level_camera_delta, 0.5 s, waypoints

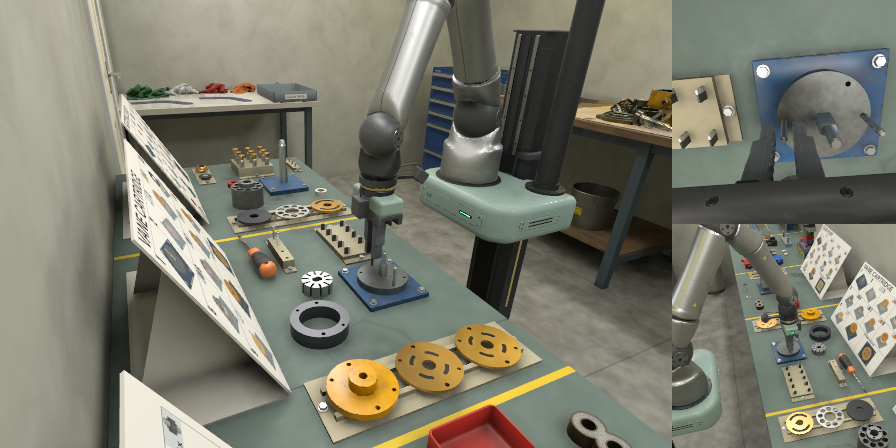R 82 387 724, 0 100 0, 42 0 -91, 15. Base. Camera 447, 1 42 91, 100 -2 0

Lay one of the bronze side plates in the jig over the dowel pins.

R504464494500500500540
